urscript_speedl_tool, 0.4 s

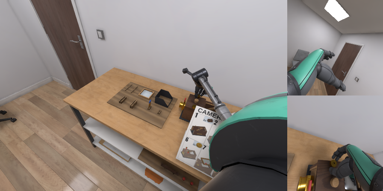R 359 522 595, 0 100 -1, 82 0 57, 29, tips 15 25 124, 24 69 125, 6 69 125, -10 40 66, -22 39 60. L -587 -15 16, 27 15 95, 84 44 -31, 96, tips 15 12 123, 21 -106 124, 4 -106 125, -13 -107 122, -28 -104 102. Base. Head -30 41. Camera 667, 0 66 75, 100 0 0

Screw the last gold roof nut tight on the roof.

speedl(in_tool([-0.002, -0.001, 0.000, 0.00, 0.00, 0.00]), a=5) # right
rq_move(202) # right
set_thumb([0.000, 0.013, 0.000]) # right
set_index([-0.002, -0.013, 0.000]) # right
set_middle([0.001, -0.014, 0.000]) # right
set_ring([0.000, 0.000, 0.000]) # right
set_little([0.000, 0.000, 0.000]) # right
speedl(in_tool([0.000, 0.000, 0.000, 0.00, 0.00, 0.00]), a=5) # left
rq_move(0) # left
set_thumb([0.000, 0.000, 0.000]) # left
set_index([0.000, 0.000, 0.000]) # left
set_middle([0.000, 0.000, 0.000]) # left
set_ring([0.000, 0.000, 0.000]) # left
set_little([0.000, 0.000, 0.000]) # left
set_base([0.000, 0.000, 0.000])
set_head([0.00, 0.00])
